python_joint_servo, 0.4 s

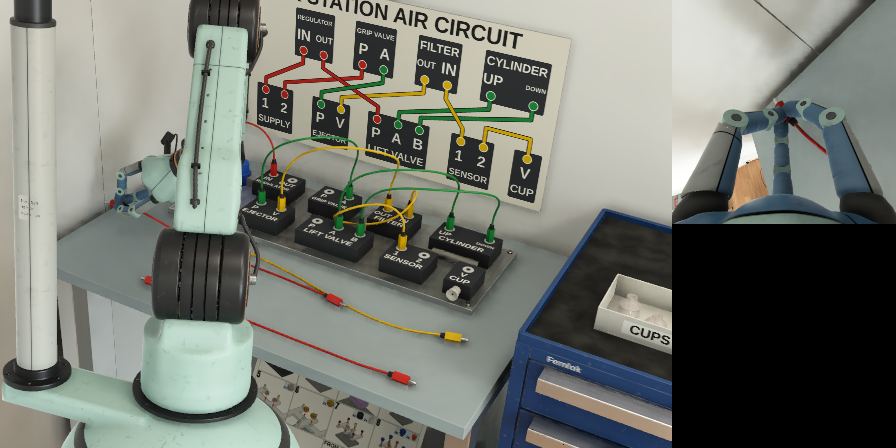R joints -20 37 105 81 48 37, 425 371 59, -4 80 -60, 6 -60 -80, 2, tips 0 -5 142, 11 2 144, -11 2 144. Torso joints 261. Base. Camera -994 -445 934, 84 24 -49, 30 -95 6
arm.servo_j([-0.351, 0.644, 1.840, 1.415, 0.833, 0.640])
arm.gripper.move(0.002)
arm.move_thumb(0.000, -0.005, 0.142)
arm.move_index(0.011, 0.002, 0.144)
arm.move_middle(-0.011, 0.002, 0.144)
torso.move(0.261)
base.move(0.000, 0.000, 0.000)

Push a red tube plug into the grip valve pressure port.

arm.servo_j([-0.290, 0.592, 1.585, 0.789, 0.931, 1.040])
arm.gripper.move(0.013)
arm.move_thumb(0.000, 0.008, 0.133)
arm.move_index(-0.016, -0.008, 0.125)
arm.move_middle(0.016, -0.009, 0.124)
